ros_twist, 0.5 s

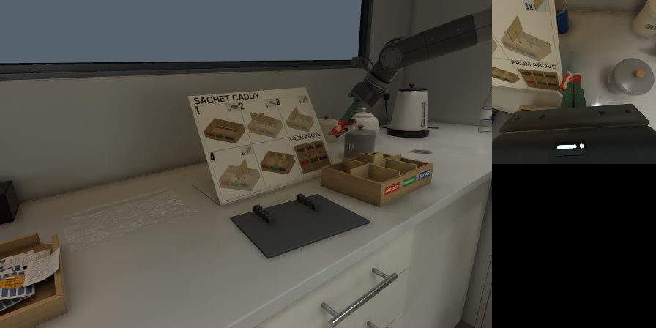R 616 -202 1070, 56 -22 -80, -34 -94 1, 1. Base. Camera 491 733 1203, 45 -85 -29, -89 -45 -5

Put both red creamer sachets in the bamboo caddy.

twist: {linear: {x: -0.100, y: 0.209, z: -0.028}, angular: {x: 0.02, y: -0.01, z: -0.17}}
gripper: {position: 0.003}
cmd_vel: {linear: {x: 0.000, y: 0.000}, angular: {z: 0.000}}
